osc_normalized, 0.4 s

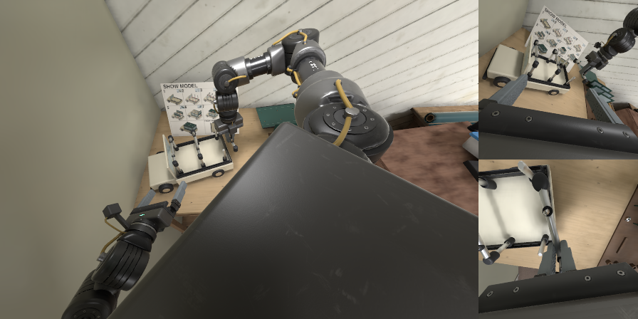R 425 -411 210, -1 0 -100, -41 -91 1, 11. L 386 -68 317, 52 -77 -38, -68 -64 36, 110. Base. Head -52 57. Camera 93 -55 791, 33 -42 -84, -79 -62 0

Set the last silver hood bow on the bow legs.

[0.226, 0.115, 0.026, 0.000, -0.011, -0.177, 1.00, 0.000, 0.000, 0.000, 0.000, 0.000, 0.000, -1.00, 0.000, 0.000, 0.000, 0.000, 0.000]
